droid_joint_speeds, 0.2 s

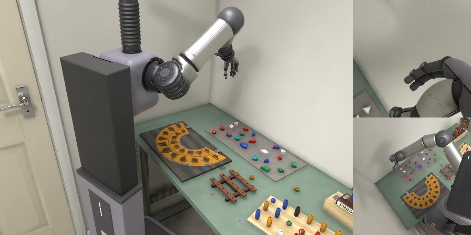R joints 133 19 32 92 95 38 -107, 600 -94 1055, -1 0 -100, 99 -12 -1, 37, tips 13 14 105, 20 65 106, 5 64 105, -9 34 56. Torso joints 831. Base. Camera -570 -684 1527, 69 54 -49, 62 -78 1

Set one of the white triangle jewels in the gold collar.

[-0.66, -0.10, -0.29, -0.43, -0.57, -0.40, 0.58, 0.59, 0.000, 0.000, 0.000, 0.000, -0.011, 0.001, 0.000, -0.008, 0.000, 0.000, 0.000, 0.000, 0.000, 0.000, 0.000, 0.00]
